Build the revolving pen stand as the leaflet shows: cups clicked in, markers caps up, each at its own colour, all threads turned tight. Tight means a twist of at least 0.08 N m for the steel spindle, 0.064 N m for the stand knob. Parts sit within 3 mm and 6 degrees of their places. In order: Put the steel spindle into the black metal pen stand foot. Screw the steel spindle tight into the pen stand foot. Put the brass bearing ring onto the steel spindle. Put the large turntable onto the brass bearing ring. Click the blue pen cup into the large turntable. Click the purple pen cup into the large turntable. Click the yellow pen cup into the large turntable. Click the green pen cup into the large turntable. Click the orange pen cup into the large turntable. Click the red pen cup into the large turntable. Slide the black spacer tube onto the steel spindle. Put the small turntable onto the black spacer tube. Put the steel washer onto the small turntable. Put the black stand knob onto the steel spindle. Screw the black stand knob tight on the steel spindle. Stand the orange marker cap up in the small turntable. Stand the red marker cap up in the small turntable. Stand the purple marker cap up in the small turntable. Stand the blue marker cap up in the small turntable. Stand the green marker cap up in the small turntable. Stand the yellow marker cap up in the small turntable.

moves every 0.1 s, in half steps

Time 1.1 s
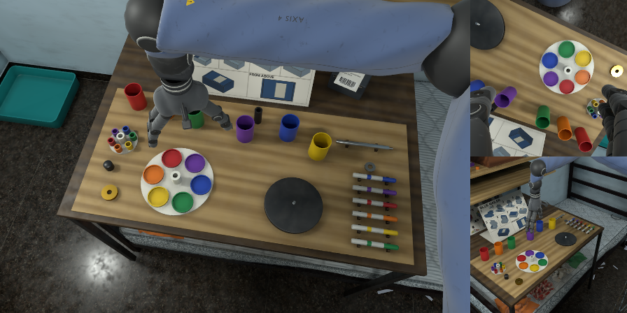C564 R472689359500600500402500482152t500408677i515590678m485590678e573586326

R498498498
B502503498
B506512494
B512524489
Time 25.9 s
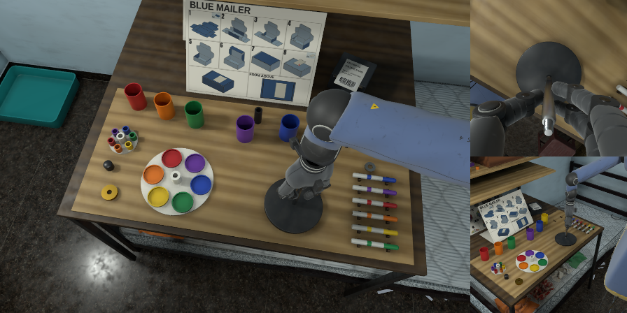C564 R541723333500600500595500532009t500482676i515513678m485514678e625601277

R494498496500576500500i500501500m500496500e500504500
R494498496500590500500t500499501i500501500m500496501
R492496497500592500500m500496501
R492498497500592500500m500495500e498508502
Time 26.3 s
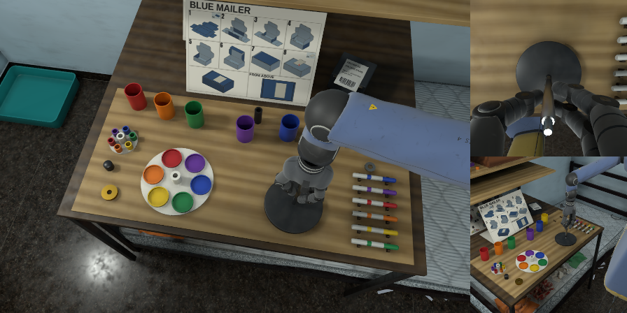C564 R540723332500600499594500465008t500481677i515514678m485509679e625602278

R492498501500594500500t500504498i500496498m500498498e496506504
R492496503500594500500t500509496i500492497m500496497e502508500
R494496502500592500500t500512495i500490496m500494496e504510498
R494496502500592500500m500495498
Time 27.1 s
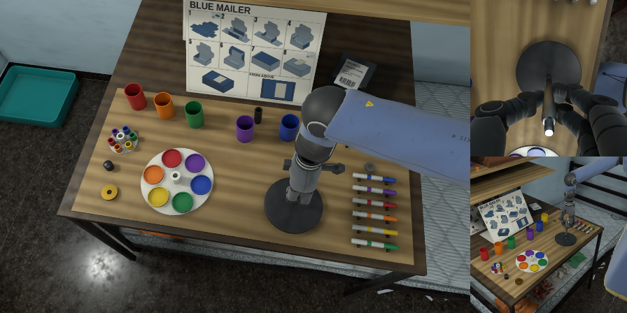C564 R538723335500600500478500402000t500485676i515512678m485502675e624604279

R498496502500592500500i500489496m500499500e502508498
R500496502500594500500
R500496502500594500500
R500498500500594500500e504508496
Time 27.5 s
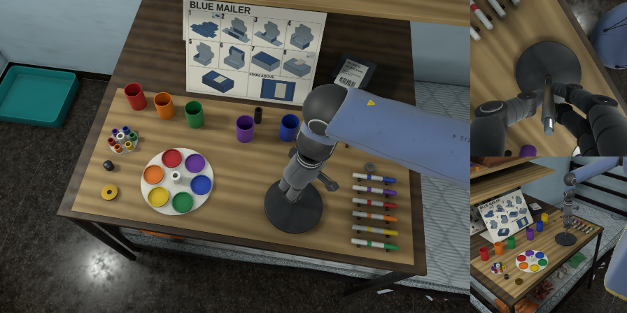C564 R539723336500600500419500441000t500485676i515512678m485501675e625606279

R500496500500594500500
R502496500500594500500
R502498500500594500500e506508494
R502498498500594500500
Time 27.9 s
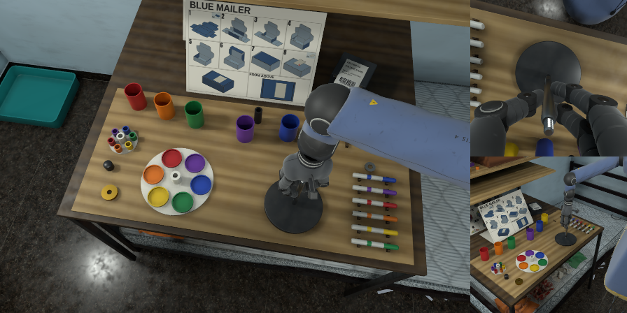C564 R540723336500600500400500509000t500485676i515512678m485501675e625607278

R502496498500592500500
R504496496500594500500e505508492
R502496496500594500500
R502496496500594500500
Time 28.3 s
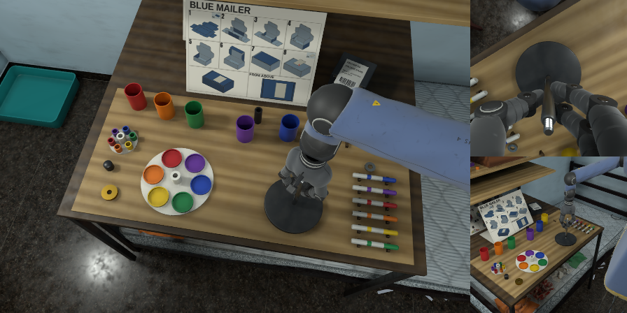C564 R541723336500600500431500572000t500485676i515512678m485501675e626609277

R502498494500594500500e505504492
R500498494502594500500
R500496494502574500500
R498496496500536500500
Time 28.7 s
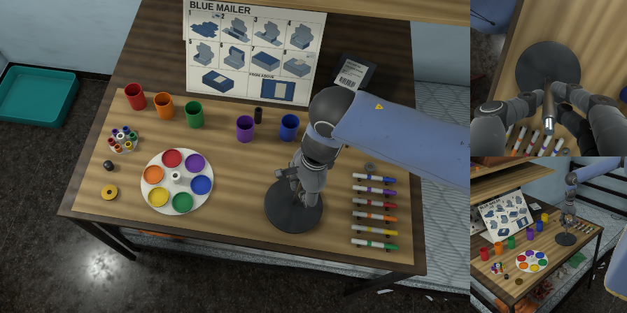C564 R542723335500600501484499599000t500485676i515512678m485501675e627610276

R498498498500510500500
Rt500508497i500490496m500501500
Rt500509497i500489496m500499500
R498496498500516500500t500505498i500494498m500499500
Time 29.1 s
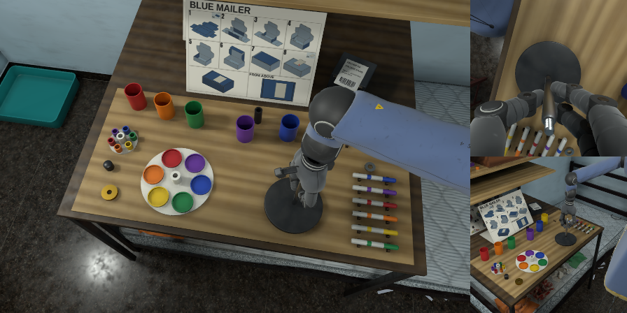C564 R542723335500600500488500599000t500485676i515512678m485501675e627610276

R498496496500554500500t500501500i500499500m500499500
R498498494500574500500t500499500i500501500m500502500e500504498
R498498496500556500500t500498500i500503500m500504500e498492500
R498498496500530500500t500496499i500504499m500505500
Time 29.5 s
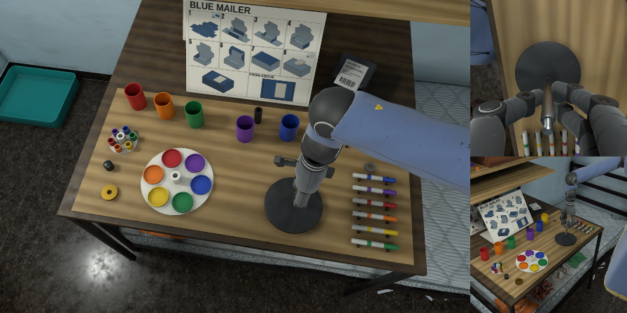C564 R542723334500600500530500595004t500482677i515514679m485503675e627610276

R498498496500518500500t500495499i500506499m500510501
R498498496500516500500t500495500m500512502e507532491
R498496498500512500500t500499501m500511503
R500498498500506500500m500508502
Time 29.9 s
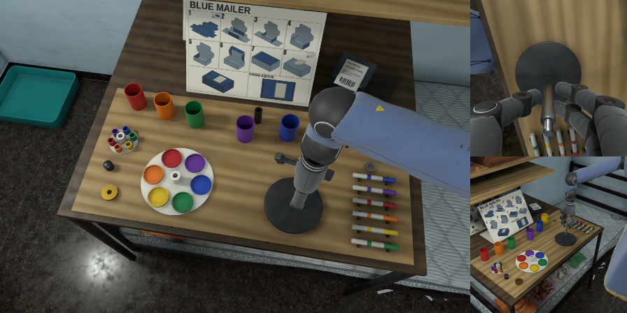C564 R542724334500600500540500592017t500478676i515519678m485515677e627613275

Rt500502500e511562485
Rm500503501e511564485
R498496498e511564485
Re511564485
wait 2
R498498500500460500500t500502500i500498500m500497500
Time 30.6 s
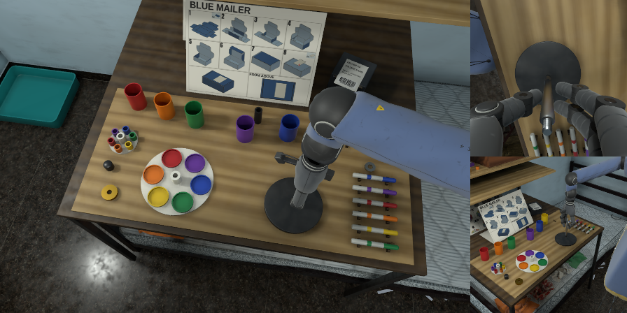C564 R542724334500600500540500592017t500479676i515520678m485519678e628613275

R496498502500422498500t500504500i500496500m500495500e500500502
R496496502500422498500t500504500m500495500e494474506
R496496502500434500500t500504500i500496500m500495500e494448504
R496496502502452500500t500499500i500496500m500495500e494456502
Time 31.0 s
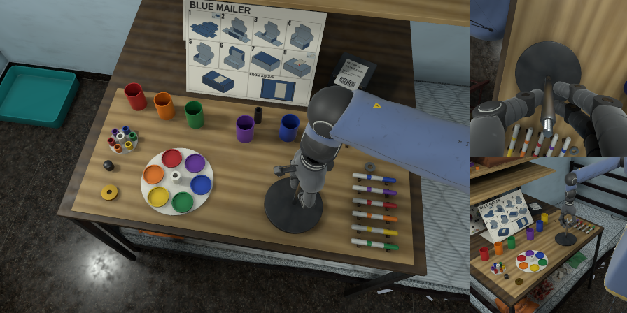C564 R542724335500600500486500599010t500482677i515516678m485514678e626607277

R498496500502470500500i500496500m500495500
R498498498500482500500i500496501m500495500
R498498500500490500500i500496500m500496500
R498498498500496500500t500501500i500499500m500499500
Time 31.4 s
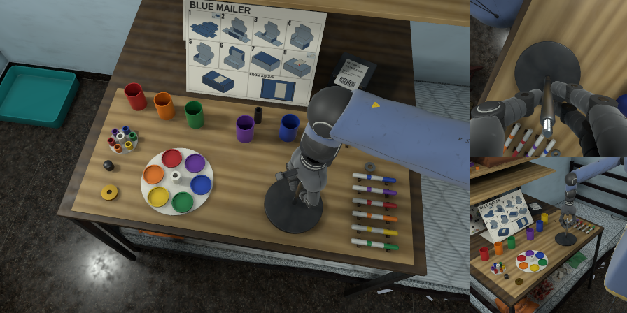C564 R542724335500600501469499595007t500481677i515512679m485508678e626605277

Rt500505498i500498498m500497498
Rt500506498i500497498
R498496498
R498496498500502500500t500504499
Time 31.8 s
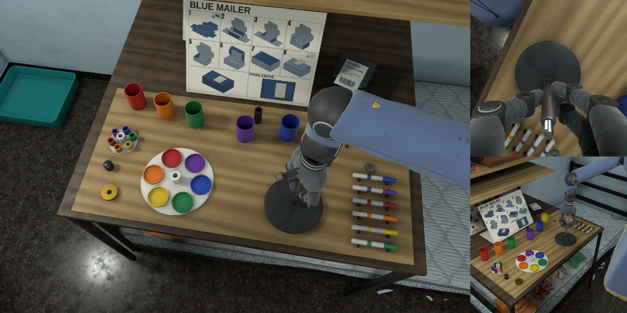C564 R542724335500600501469500595004t500483676i515512678m485505677e626605277

R498496496500532500500t500501499i500499499
R500496494500570500500t500499500i500501500m500501500e506506494
R500496494500580500500t500497500i500502500m500503501
R498496494500566500500t500496500i500503500m500504500
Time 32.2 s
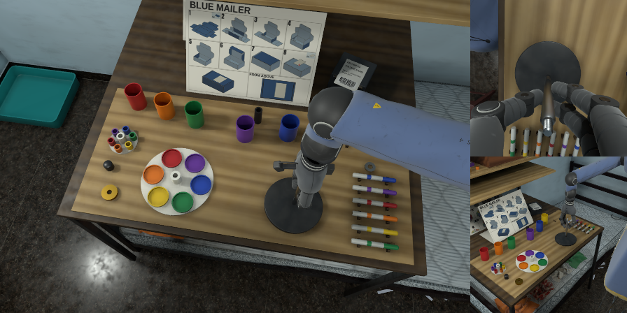C564 R542724334500600500516500599007t500481676i515514678m485507677e626606277

R498498496500518500500t500496500i500504500m500505500
R498498500500456500500t500498500i500505500m500506500e498496500
R496496504500420500500t500501500m500509501
R494496504500408500500m500508501
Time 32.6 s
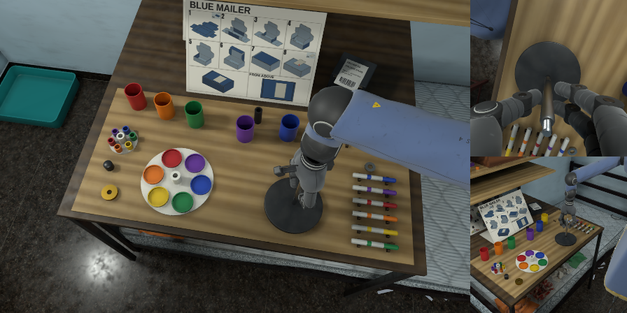C564 R542724335500600500481500598015t500479676i515518678m485515677e626605277

R494498502500406500500e500494500
R494498502500408500500
R492496503502406498500
R490496503502404498500e498494504
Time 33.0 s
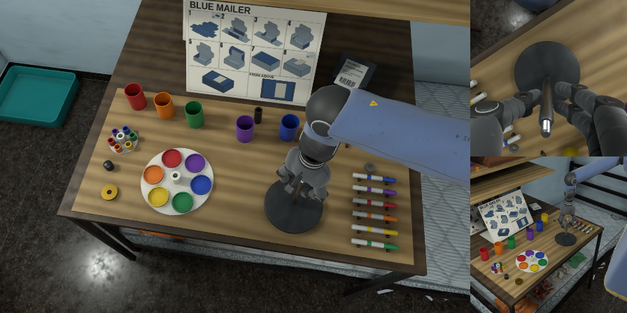C564 R540724336500600501421500561017t500480676i515519678m485518678e625604278

R492496501500404500500e494488504
R492496499500404500500
R492498497500404500500
R492496497500404500500t500500501e498496502
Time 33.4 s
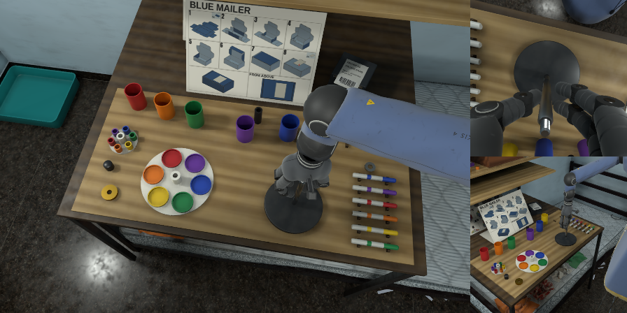C564 R539724336499600500400499492017t500479676i515519678m485518678e624602279

R492496497500404500500e498494502
R492496495502404500500e498496500
R493498492502404498500e502494498
R495498492500404498500e498494502
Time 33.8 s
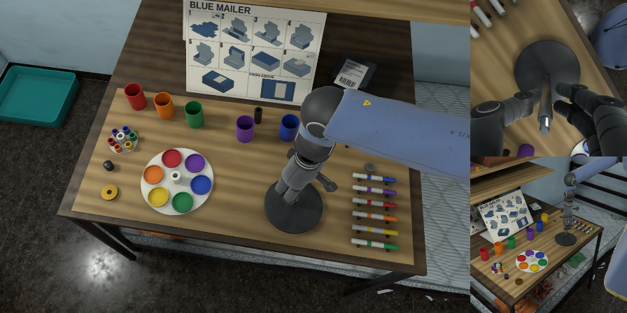C564 R538724335500600500432500427017t500479677i515519678m485518678e623600280

R495498492500406500500e498496500
R498496494500406500500e500496498
R499496492500404500500
R499496492500406500500e502498496
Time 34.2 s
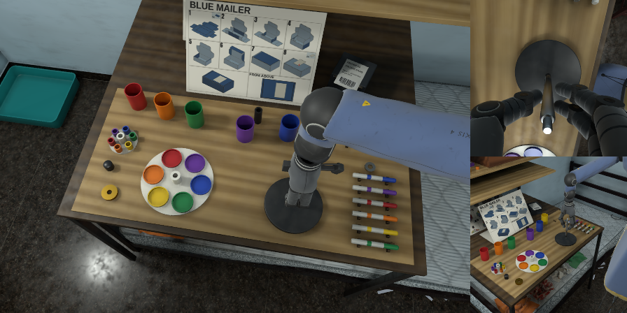C564 R538724334499600499498499400017t500479677i515519678m485518678e623599280

R499498492500408500500e502492496
R499498492502408500500e500492496
R502496494502408500500
R502496496500408500500
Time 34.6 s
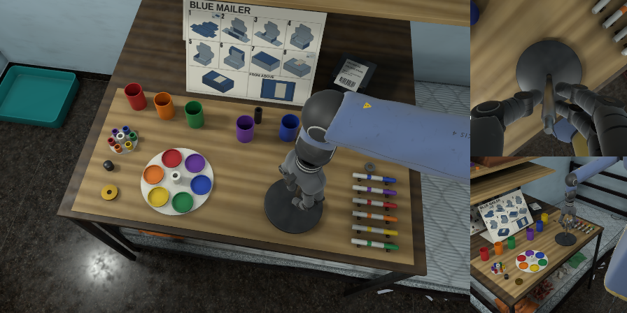C564 R539724333500600500564500423017t500479677i515519678m485518678e623597280

R504498494500408498500e504498496
R504498496500408500500
R504496498500408500500e504494494
R504498498500408500500
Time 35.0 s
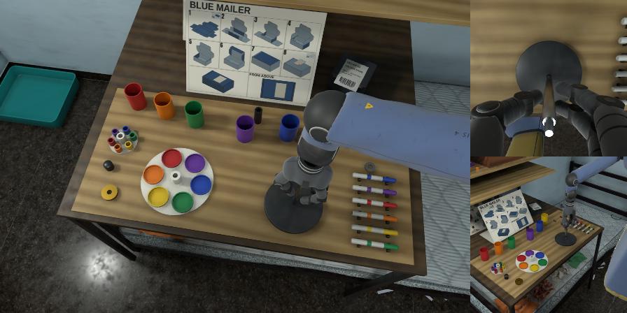C564 R540724332500600499599500483017t500479677i515519678m485518678e623595279

R502496498500426500500
R500496498500464500500
hold
hold
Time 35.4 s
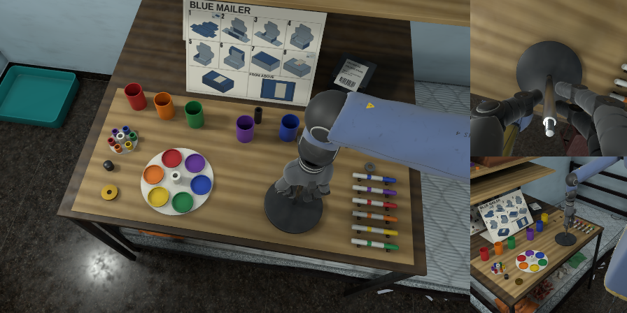C564 R540724332500600499600500508017t500479677i515519678m485518678e623595279

R500498498502462498500t500505499i500497500m500498500e498494500
R502498500502424498500t500506499i500495500m500496500
R502496500500422500500
R502496500500434500500t500505500i500495500m500496500e502496496
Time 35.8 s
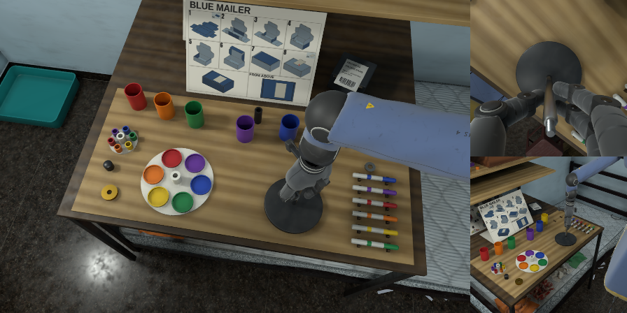C564 R541724333500600500584500554009t500484676i515515678m485515678e623594279

R502496500500452500500t500499500i500499500m500496500
R498496500500470500500m500496500
R498498498500516500500m500496500
R496498496500566500500m500496501e504510498
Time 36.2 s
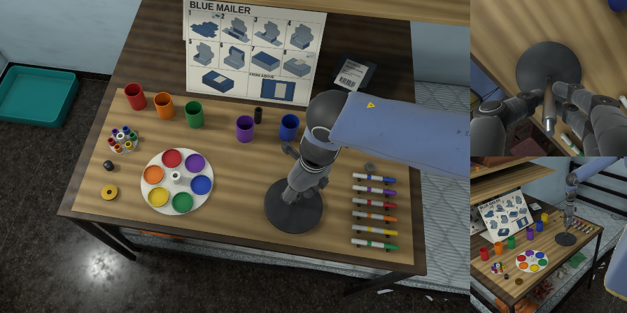C564 R541724333500600500582500557007t500483677i515515678m485511678e622593279

R494498494500590500500m500496500
R492496497500594500500t500503499i500498499m500499499e502510500
R492498497500594500500t500507498i500494498m500497498e502508500
R492498497500594500500t500511496i500491497m500495497e502510500
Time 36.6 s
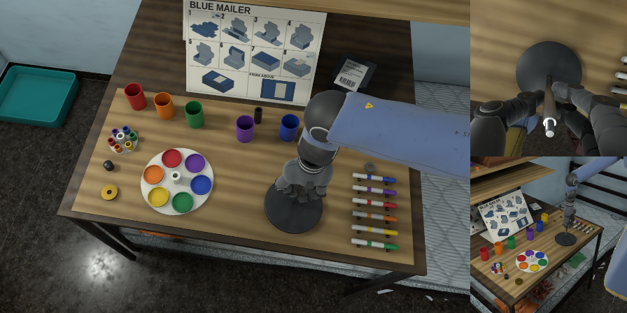C564 R540724333500600499599500488003t500485676i515514678m485507677e622594279

R492498499500594500500t500510496i500491497e506512498
R494496498500592500500t500510496i500490497m500495498e504512498
R494496498500594500500
R494498500500594500500i500490496e502512500
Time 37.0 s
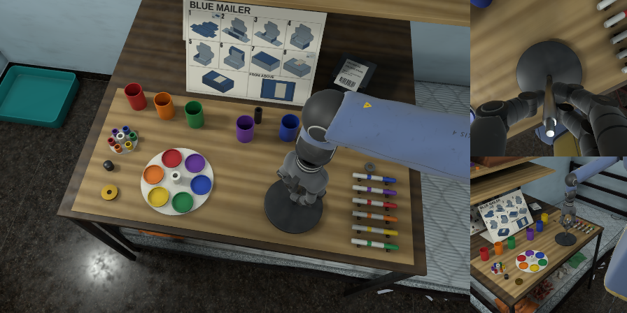C564 R539724333500600499567500426000t500486676i515513678m485502675e623596280

R494498500500594500500
R494496500500592500500
R496496500500594500500e504510498
R496498500500594500500
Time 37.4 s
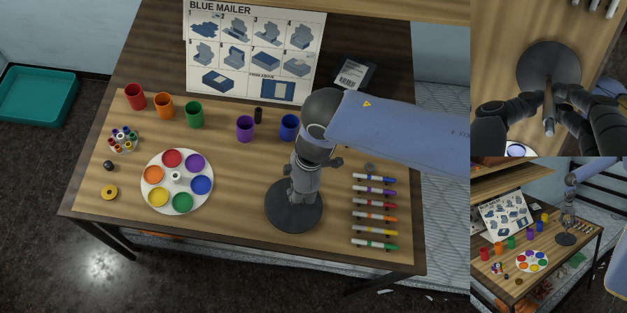C564 R538724334500600500502500400000t500486676i515513678m485502675e623598280

R496498502500594500500e502510500
R498496502500594500500
R498496500500594500500e506512496
R498498500500594502500
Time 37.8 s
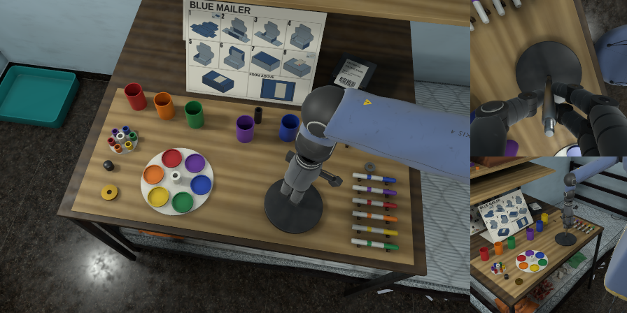C564 R539724335500600500435500424000t500485676i515513678m485502675e623600280

R500498500500592502500e504508494
R500496500500594500500
R500496500500594500500
R500498498500594500500e508512493
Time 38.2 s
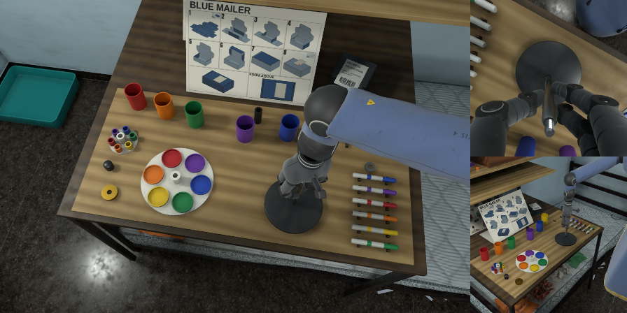C564 R540724336500600500401500486000t500486676i515513678m485502675e624602279

R500498498500594500500
R500498498500594500500
R500496496500594500500e507508491
R500496496500592500500
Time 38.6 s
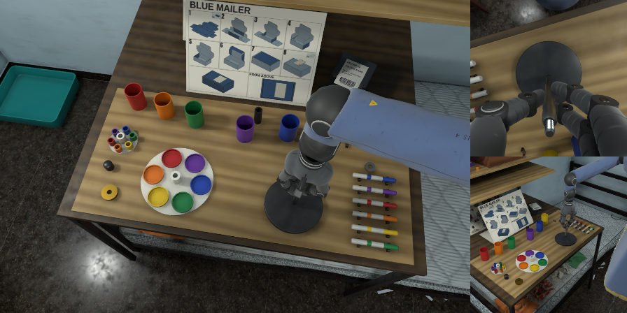C564 R541724336500600500416500554000t500485676i515513678m485502675e625603278

R500498496500594500500
R500498494502594502500e507510489
R500496494502586502500
R498496496500554500500
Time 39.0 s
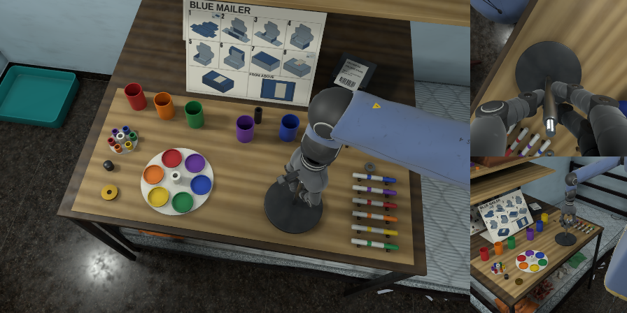C564 R542724335500600501467500594000t500486676i515513678m485502675e626605277

hold
R496496500500502500500
hold
R496496498500506500500t500508497i500493498
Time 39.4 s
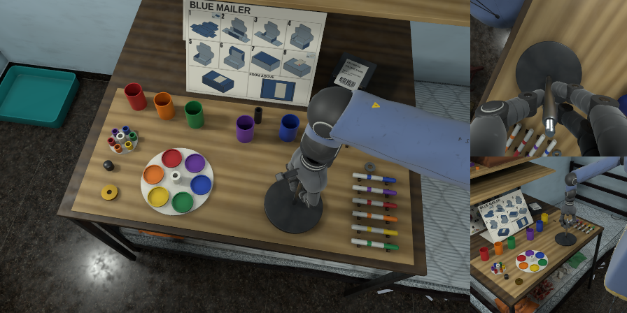C564 R542724335500600500471500596000t500486676i515513678m485502675e626605277

R498498498500540500500t500503499i500498499
R498498496502574500500t500499500i500501500m500501500e507506491
R498496494502578500500t500498500i500502500m500503500
R498498496500560500500t500497500i500503500m500504500
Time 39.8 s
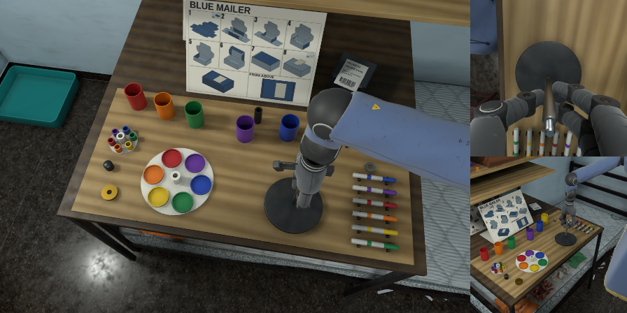C564 R542724334501600500519500598003t500483676i515515678m485503674e626606277

R498498498500506500500t500496500i500504500m500505501
R498498502500446500500t500495500m500511502e502496498
R496496502500416500500m500512503
R494496502500408500500t500499500m500510502e500494500
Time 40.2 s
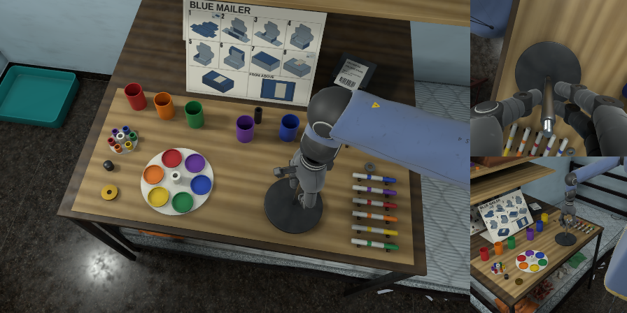C564 R541724335500600500479500598016t500478677i515518678m485514677e626605277

R496498502500408500500t500501500i500501500
R496496502500408500500m500503501e502494498
R494496500500406500500
R492496501502404500500
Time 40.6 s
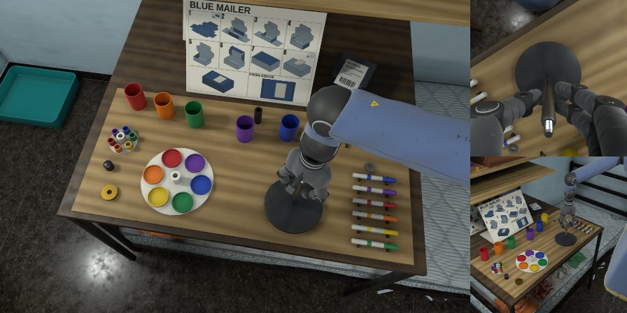C564 R541724335500600500420500559017t500479676i515519678m485518678e625604278

R492498501502404500500m500501500e496494502
R492496501500406498500e494488506
R492496499500404498500e496492504
R492496497500404500500e500498500
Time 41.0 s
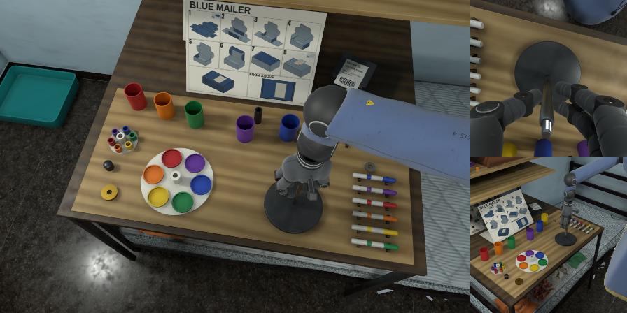C564 R539724336500600500400500490017t500480676i515519678m485519678e624602279

R494496496500404500500e500496500
R494498494500406500500
R494498494500406500500
R494498494502404500500e500492498
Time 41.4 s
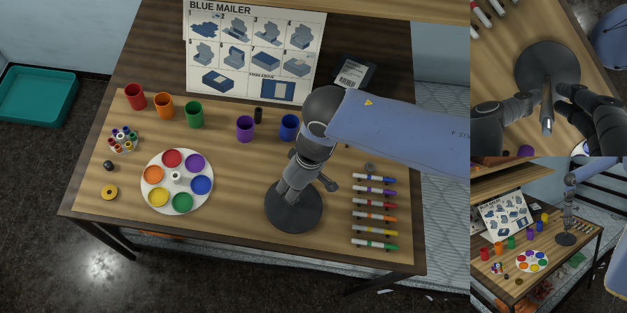C564 R538724335499600500432499426017t500480676i515519678m485519678e623601280

R495498492502404500500
R495496492500404498500
R497496492500406498500e500496500
R500496494500406500500e502492496
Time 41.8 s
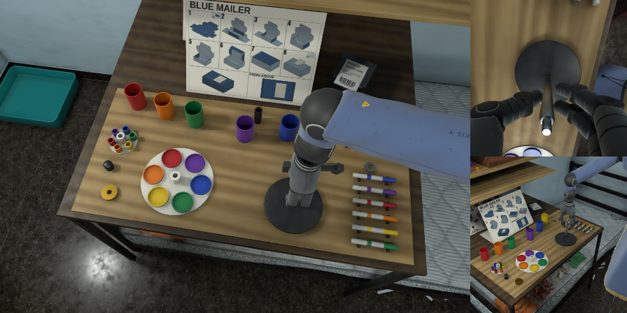C564 R538724334500600499499499400017t500480676i515519678m485519678e623599280

R500496494500406500500
R499498492500404500500e502494496
R501498492500404500500e504494494
R502496494500406500500e502496496
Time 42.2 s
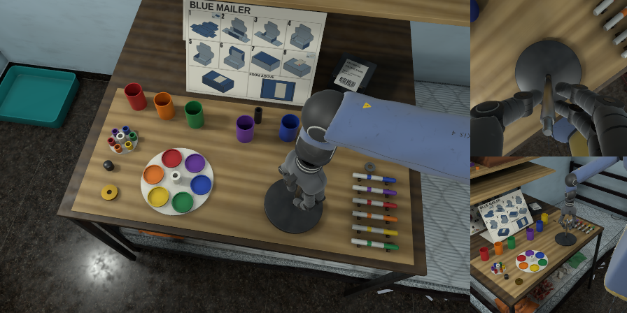C564 R539724333500600499566499425017t500480676i515519678m485519678e622597280

R502496496500408500500
R502498496502408500500
R504498496502410500500e502496494
R504496498500412500500
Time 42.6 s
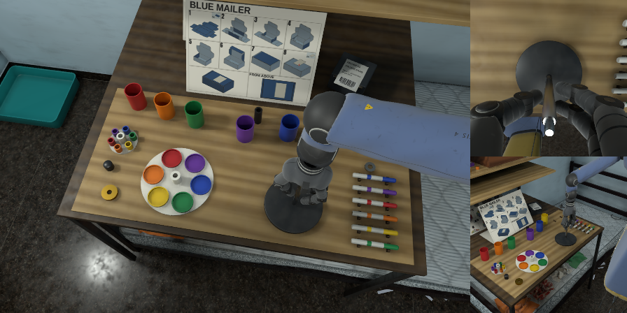C564 R540724332500600500599500485017t500480676i515519678m485519678e623595279

R502496500500440500500
hold
hold
hold
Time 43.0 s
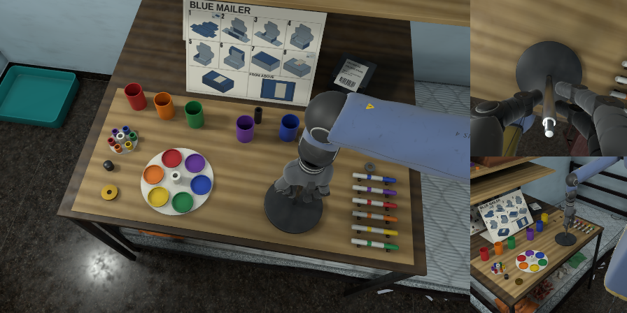C564 R540724332500600499600500504017t500480676i515519678m485519678e623595279

R500496498500462498500t500505500i500495500m500495500e500496500
R502496498500422498500
R502496500500420500500t500505500i500495500e502494496
R502498500500434500500t500505500i500495500m500495500
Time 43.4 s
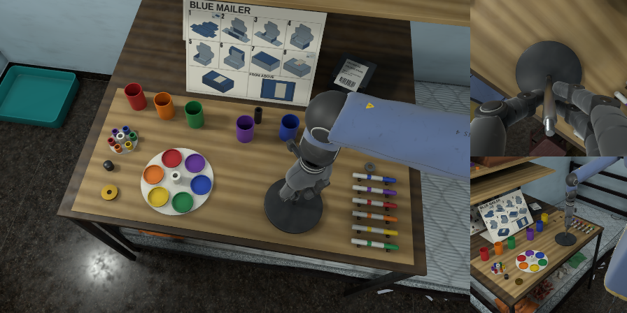C564 R541724333500600499586500551008t500484677i515515678m485514678e622593279

R500498500500452500500t500499500i500499500m500495500
R498498500500472500500t500500499m500495500
R498498498500516500500i500500499m500495500
R496496496500564500500t500503499i500496499m500499500e502504498
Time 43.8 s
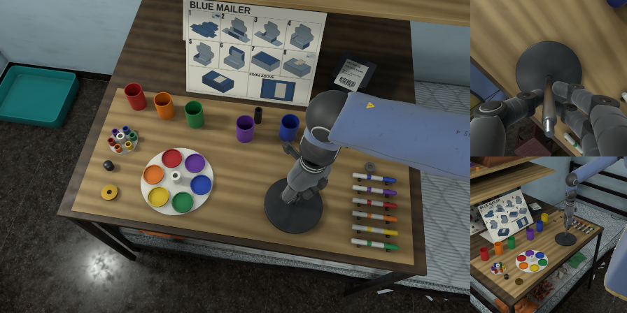C564 R541724333500600499584500553006t500483676i515515678m485509678e622594279

R494496494500588500500t500508498i500493498m500497498
R492496497500594500500t500512496i500490497m500495497
R492498497500592500500t500512495i500490496m500494497e502510500
R494498498500592500500i500489496e504508498
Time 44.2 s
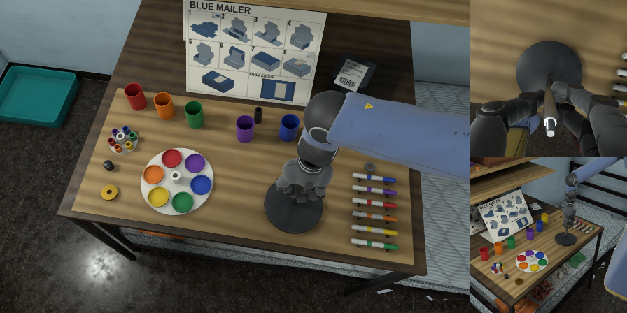C564 R540724332500600499599500485000t500486676i515514679m485504675e622595279

R494496498500592500500
R494496498500594500500t500510496e504512498
R494498500500594500500
R494496500500594500500
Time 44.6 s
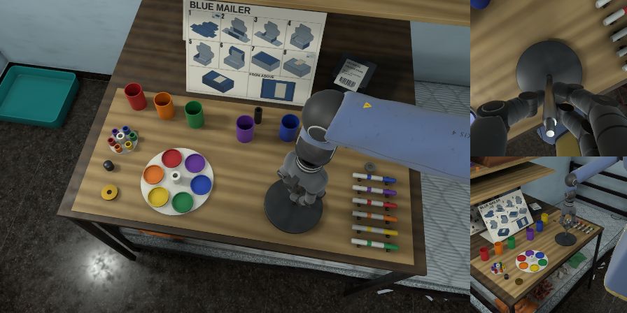C564 R539724333500600499565500424000t500486676i515513678m485503675e623597280

R496496500500592500500e500508500
R496498500500594500500
R496498500500594500500
R498498502500592500500e504510498
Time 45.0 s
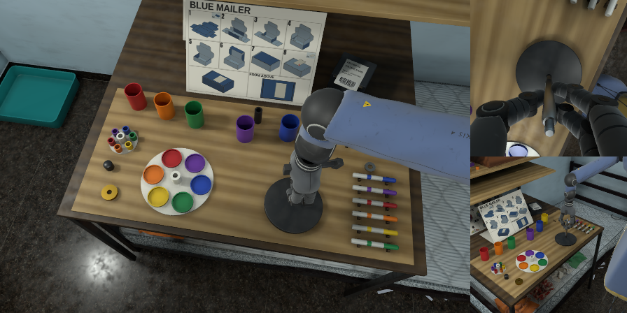C564 R538724334499600500499500400000t500486676i515513678m485503675e623599280

R498498500500592500500
R498496500500592500500
R500498500500592500500e502510498
R500498500500594500500
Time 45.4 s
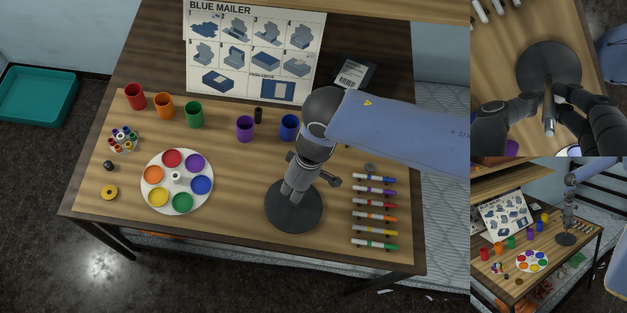C564 R539724335500600500434500424000t500486676i515513678m485503675e623600280

R500496500500596500500
R500498498500598500500e508510493
R502498498500596500500
R502498498500596500500
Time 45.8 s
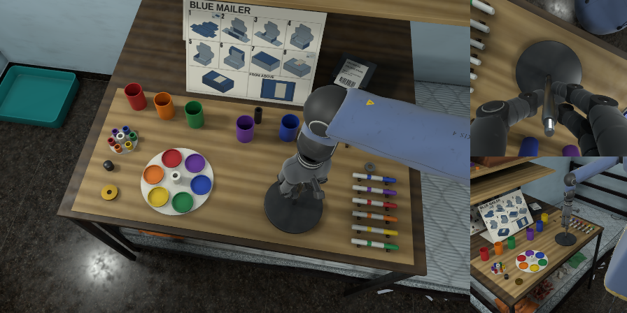C564 R540724336500600500401500489000t500486676i515513678m485503675e624602279

R502498496500594502500e505510492
R502498496500594502500
R500496494500592500500
R500498494500592500500e506512494
